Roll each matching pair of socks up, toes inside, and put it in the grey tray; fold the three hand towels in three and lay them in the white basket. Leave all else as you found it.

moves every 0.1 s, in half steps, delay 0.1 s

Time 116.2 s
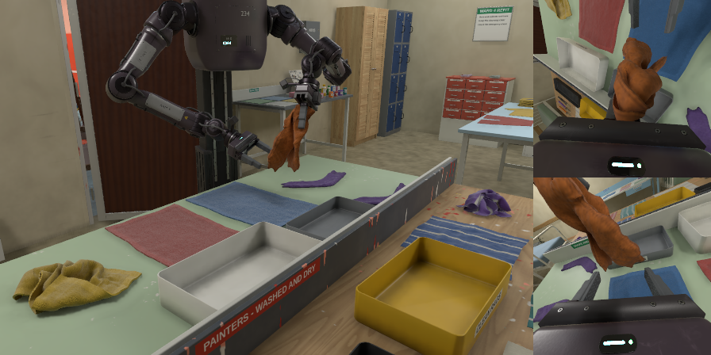C518 R497599585582539458446526420080e375539595 L524570572483586452540551576008e566532669

R499498502473486517500 L499484502497500500500e507490497
R499500502478488514500 L499486502497500500500
R499500502485492511500 L499490502
R499498504490496507500 L499492502
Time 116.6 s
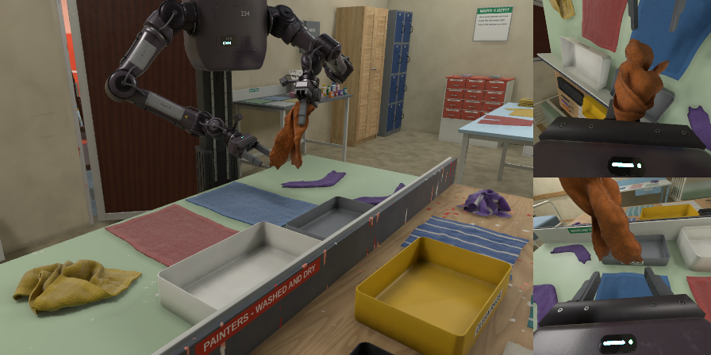C518 R497600584581542459453504412080e376538593 L524567572483585450540552575008e568529670

hold
R499498502498498499500
R499500502 L499498502
R499500502500500500500
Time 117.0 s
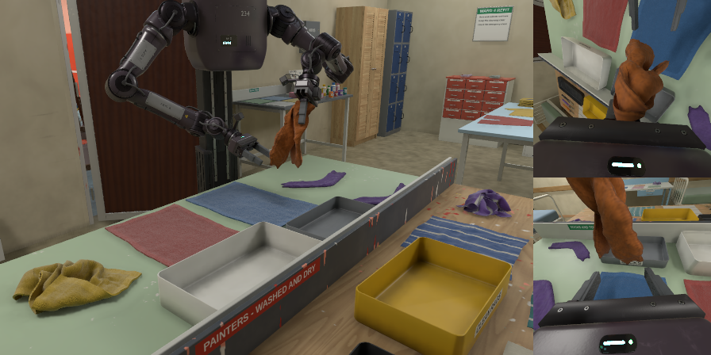C518 R497599584581542459455500411080e376538592 L524566572483585450540552575008e568529669

hold
hold
hold
hold
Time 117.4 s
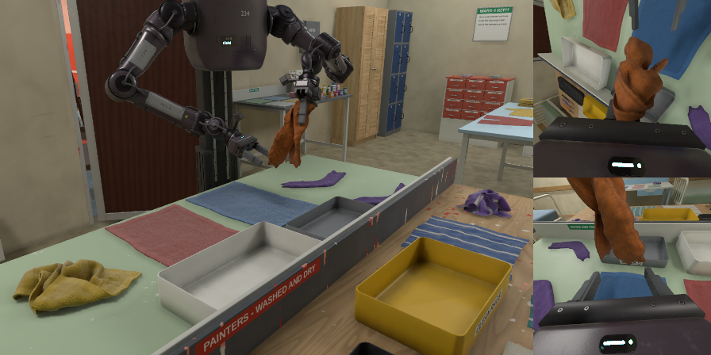C518 R497600584581542459454500411080e376538592 L524566572483585450540552575008e568529669

hold
hold
hold
L500500503
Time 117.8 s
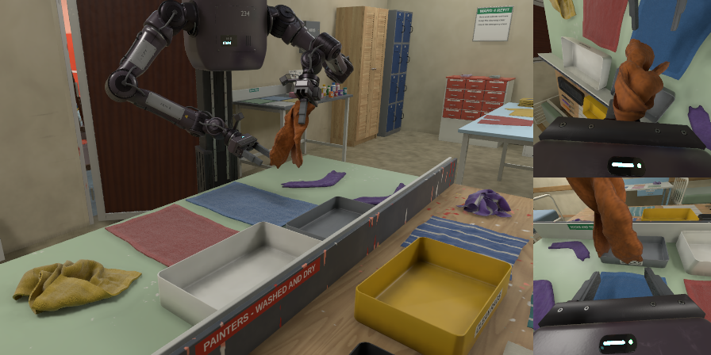C518 R497600584581542459454500411080e376538592 L524566572483585450540552575008e568529669

L509502511
L519504521
L533510536497498500500
L543514546
